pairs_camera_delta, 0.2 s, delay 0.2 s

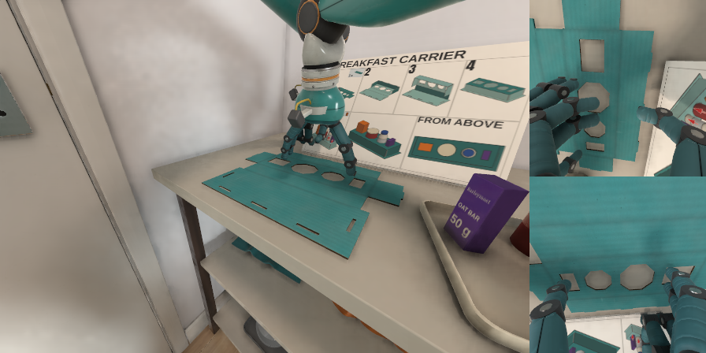R 111 -38 386, 13 78 62, -78 -31 55, 126, tips 0 -75 146, 12 74 147, -12 74 147. L 125 -86 464, -8 93 36, 64 -24 73, 45, tips 0 32 131, 12 -30 130, -12 -30 130. Base. Head 34 25. Camera 175, 0 -90 -43

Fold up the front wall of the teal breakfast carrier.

R: position x=-1 y=+24 z=+8 thumb thumb_x=+0 thumb_y=+0 thumb_z=+0 index index_x=+0 index_y=+0 index_z=+0 middle middle_x=+0 middle_y=+0 middle_z=+0 | L: position x=+0 y=+0 z=+0 grip=+1 thumb thumb_x=+0 thumb_y=+0 thumb_z=-1 index index_x=+0 index_y=-1 index_z=+0 middle middle_x=+0 middle_y=-1 middle_z=+0 | base forward=+0 left=+0 turn_left=+0.0
